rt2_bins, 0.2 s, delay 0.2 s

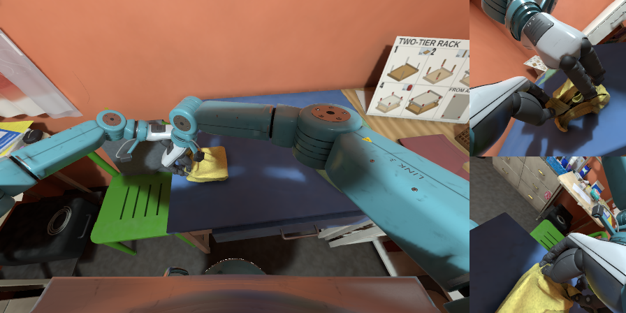R 433 153 836, 3 -25 -97, -12 96 -26, 0, tips 11 45 122, 22 52 124, 3 56 126. L 528 172 837, 10 -38 -92, -24 89 -39, 0, tips 17 -46 122, 22 -58 126, 5 -53 124. Base. Head 0 55. Camera 155 0 1314, 57 0 -82, 0 -100 0

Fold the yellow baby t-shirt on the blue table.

0 128 128 128 128 128 128 255 128 128 128 128 128 128 128 128 128 128 128 128 128 128 128 255 128 128 128 128 128 128 128 128 128 128 128 128 128 128
